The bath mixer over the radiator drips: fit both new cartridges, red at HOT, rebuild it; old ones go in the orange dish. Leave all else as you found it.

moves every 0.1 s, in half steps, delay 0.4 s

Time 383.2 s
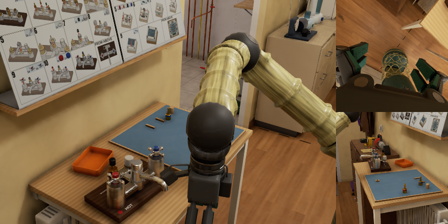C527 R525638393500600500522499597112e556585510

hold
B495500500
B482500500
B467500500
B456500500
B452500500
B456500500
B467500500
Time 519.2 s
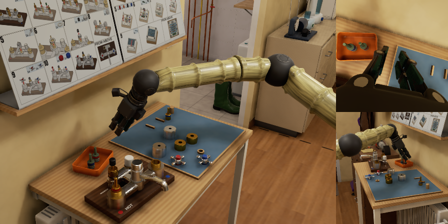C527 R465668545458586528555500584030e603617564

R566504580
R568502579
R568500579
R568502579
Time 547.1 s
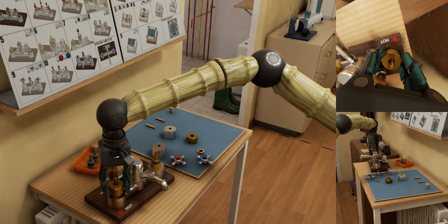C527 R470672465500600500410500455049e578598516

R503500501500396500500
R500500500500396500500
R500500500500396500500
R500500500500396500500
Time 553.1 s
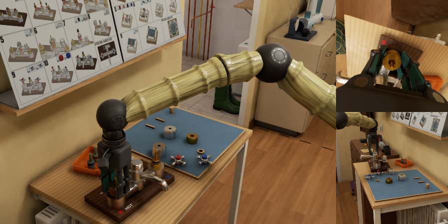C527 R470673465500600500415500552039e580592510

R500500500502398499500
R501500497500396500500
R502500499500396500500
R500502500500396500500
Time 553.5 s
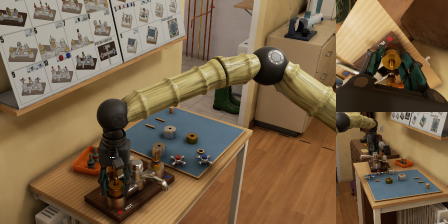C527 R470673465500600500400500493050e579596514

R500500500500396500500
R499500498500396500500
R501500497502396499500
R500500500500398500500
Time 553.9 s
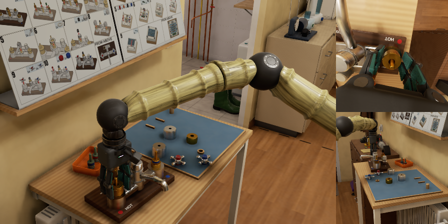C527 R470673465500600500435500424050e577602519

R500500500500398500500
R501500502500396500500
R500500500500396500500
R499500498500396500500
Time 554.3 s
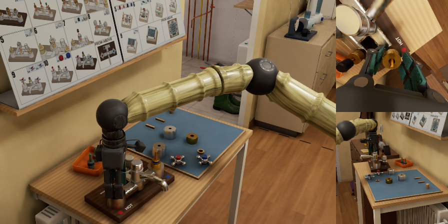C527 R470673465500600500508500400050e576607522

R501500497500396500500
R502500499501398502500
R500500500501398502500
R500500500502396499500
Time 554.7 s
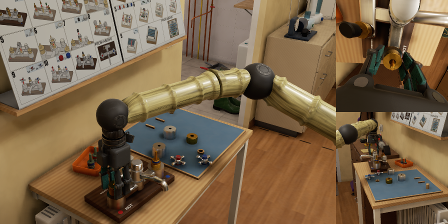C527 R470673465500600500577500436050e575613525

R500500500502396499500
R500500500500398500500
R502498499500396500500
R500500500500396500500
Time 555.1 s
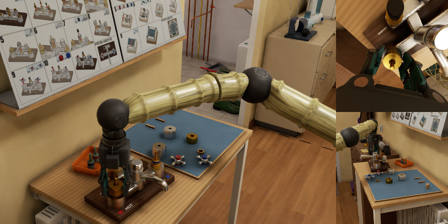C527 R470673465500600500600500510050e574617526

R499502498500396500500
R500500500502396499500
R502498499503402501500
R501500497500440500500
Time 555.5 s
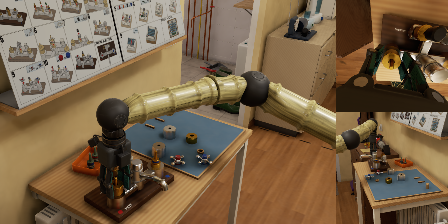C527 R470673465500600500563500577050e574621527

R500500500500480500500
hold
R501500497500500500500
R501500497
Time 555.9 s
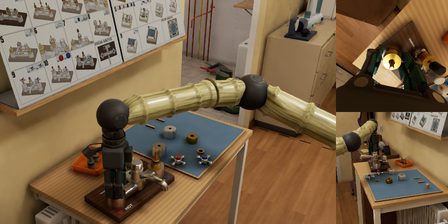C527 R470673465500600500496500600050e573624528

R500500500500504500478
R500500500500524500500
R500500500500548500500
R500502500500574500500
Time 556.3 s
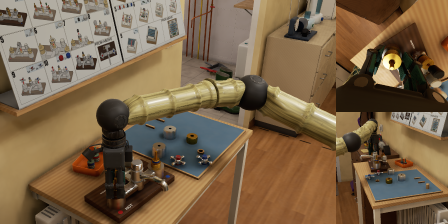C527 R470673465500600500492500600050e573624528

R500502500500594500500
R500502500500602500500
R499502498500604500500
R499502498500604500500
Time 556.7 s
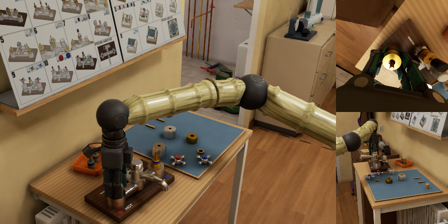C527 R470673465500600500518500598040e573623528

R499500498500604500500
R499500498500604500500
R499500498498604501500
R499500498498604501500
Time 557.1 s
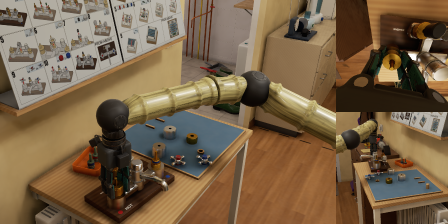C527 R470673465500600500582500558039e573620527

R499500498500604500500
R499500498500604500500
R499500498500604500500
R499500498500604500500
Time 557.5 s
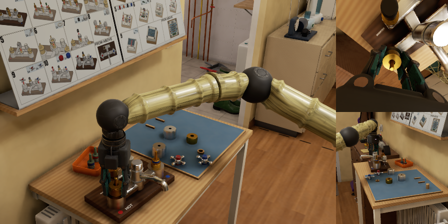C527 R470673465500600500598500482039e574616526

R499500498500604500500
R499500498500604500500
R497500499500602500500
R497500499500604500500
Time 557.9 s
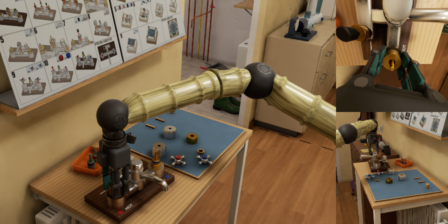C527 R471673465500600500557500418039e575612524

R497500499500604500500
R497500499500604500500
R497500499501604502500
R497500499501604502500
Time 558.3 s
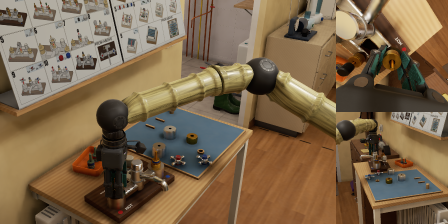C527 R471673465500600500481500402039e576607522

R497500499501604502500
R497500499501604502500
R497500499501604502500
R497500499501604502500
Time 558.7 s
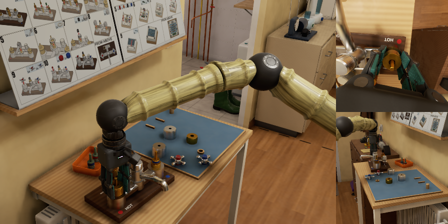C527 R471673465500600500417500444039e577602518

R499500498500598500500
R499500498501560502500
hold
hold
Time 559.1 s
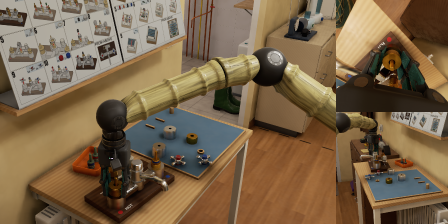C527 R470673465500600500402500520039e578596514

R500500500501500502500
hold
R499500498500496500510
R499498498501476502500
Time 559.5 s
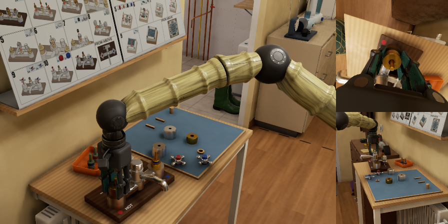C527 R470673465500600500416500554039e579593511

R499498498501452502500
R501498502500426500500
R500500500500406500500
R500500500500400500500
R500500500500396500500
R500500500500396500500
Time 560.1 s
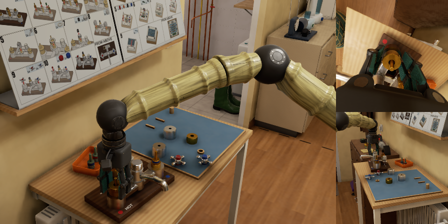C527 R470673465500600500407500538050e579594512

R500500500500396500500
R500500500502396499500
R500500500501396502500
R501502497500396500500
